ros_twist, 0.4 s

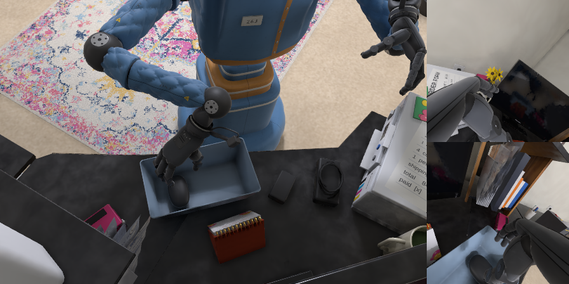R 592 -363 155, 13 -2 -99, 26 -96 6, 58, tips 17 9 124, 27 84 125, 6 84 125, -16 84 121. L 544 145 357, 43 -84 -32, -88 -47 6, 96, tips 17 13 122, 29 -106 124, 6 -107 125, -18 -107 121. Camera 955 -405 1009, -44 15 -88, 26 96 3

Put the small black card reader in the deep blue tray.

right_twist: {linear: {x: 0.010, y: 0.086, z: 0.010}, angular: {x: -0.12, y: 0.05, z: 0.71}}
right_gripper: {position: 0.059}
right_thumb: {thumb_x: 0.000, thumb_y: 0.000, thumb_z: 0.000}
right_index: {index_x: 0.000, index_y: 0.000, index_z: 0.000}
right_middle: {middle_x: 0.000, middle_y: 0.000, middle_z: 0.000}
right_ring: {ring_x: 0.000, ring_y: 0.000, ring_z: 0.000}
left_twist: {linear: {x: 0.000, y: 0.000, z: 0.000}, angular: {x: 0.00, y: 0.00, z: 0.00}}
left_gripper: {position: 0.096}
left_thumb: {thumb_x: 0.000, thumb_y: 0.000, thumb_z: 0.000}
left_index: {index_x: 0.000, index_y: 0.000, index_z: 0.000}
left_middle: {middle_x: 0.000, middle_y: 0.000, middle_z: 0.000}
left_ring: {ring_x: 0.000, ring_y: 0.000, ring_z: 0.000}
